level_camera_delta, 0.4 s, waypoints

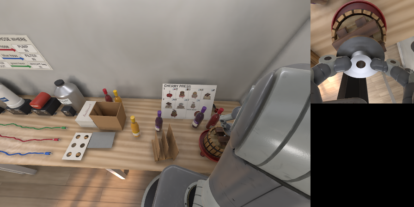R 414 549 284, 4 100 -2, 87 -4 -49, 30, tips 0 -30 157, 30 95 176, 0 23 160, -30 95 176. Base. Camera 841, 0 76 65, 100 0 0

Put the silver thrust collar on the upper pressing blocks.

R500508500500500500485t500511495i500501500m500479489r500500500 B500500500
